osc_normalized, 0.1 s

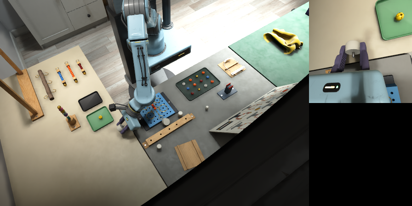R 489 -428 50, -5 -74 -67, -100 6 0, 32. Camera 955 -460 900, -48 22 -85, 52 85 -7

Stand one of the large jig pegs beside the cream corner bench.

[-0.008, -0.008, -0.044, -0.013, 0.005, 0.018, 1.00]
